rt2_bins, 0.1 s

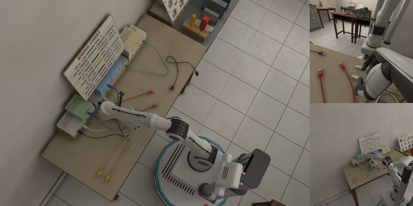R 531 -13 57, 1 -45 -89, -100 -2 0, 13, tips 24 42 154, 24 92 157, 9 62 105, -14 57 94, -30 55 84. Base. Camera 233 501 1973, 13 -31 -94, -85 -52 6

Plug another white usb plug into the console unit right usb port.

0 126 130 121 128 126 121 231 128 128 128 128 128 128 128 128 128 128 128 128 128 128 128 128 128 128
